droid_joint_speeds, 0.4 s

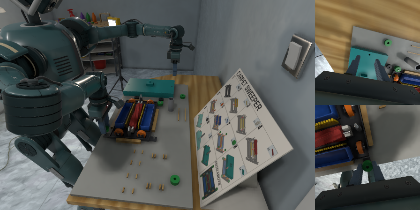R joints 99 40 -112 139 -98 74 -82, 274 -127 60, -1 0 -100, 0 -100 0, 28. L joints 88 48 -85 82 -92 94 34, 531 299 129, 0 0 -100, 1 -100 0, 42. Torso joints 397. Base. Camera 553 -662 543, -10 83 -55, 99 12 0

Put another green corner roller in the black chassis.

[-0.09, -0.02, -0.06, -0.01, -0.15, -0.04, 0.05, 1.00, 0.00, 0.00, 0.00, 0.00, 0.00, 0.00, 0.00, 0.61, 0.000, 0.000, 0.000, 0.000]
